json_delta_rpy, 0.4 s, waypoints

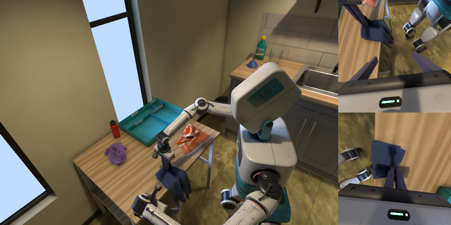R 552 -32 57, 1 -1 -100, 87 -49 1, 6. L 486 249 140, -19 -50 -85, -94 33 2, 128. Base. Camera 287 739 1132, 21 -76 -62, -98 -21 -7

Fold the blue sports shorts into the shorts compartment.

{"right": {"position": {"x": 32.3, "y": -18.1, "z": 0.5}, "rotation": {"roll": -2.3, "pitch": -4.4, "yaw": 0.0}, "grip": 0.03}, "left": {"position": {"x": 0.7, "y": -0.4, "z": 0.8}, "rotation": {"roll": 0.1, "pitch": 0.0, "yaw": 0.1}}, "base": {"forward": 0.8, "left": 0.0, "turn_left": 0.0}}
